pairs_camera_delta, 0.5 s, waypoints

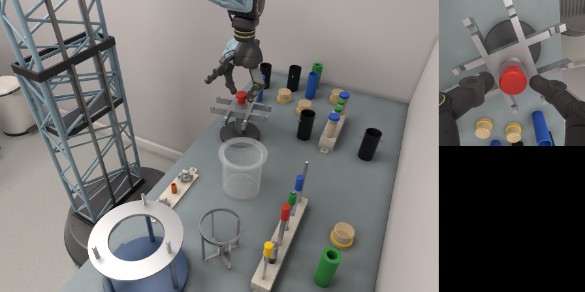R 71 -171 1076, 0 76 65, -73 -44 52, 45, tips 0 -35 176, 30 119 162, 0 33 178, -30 123 159. Base. Camera 746, 0 -76 -65

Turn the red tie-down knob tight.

position x=+0 y=+0 z=+0 rotation rx=+0.0 ry=-13.2 rz=-11.3 grip=-1 thumb thumb_x=+0 thumb_y=+0 thumb_z=+0 index index_x=+0 index_y=+6 index_z=-5 middle middle_x=+0 middle_y=+0 middle_z=+0 ring ring_x=+0 ring_y=+1 ring_z=-1 | base forward=+0 left=+0 turn_left=+0.0
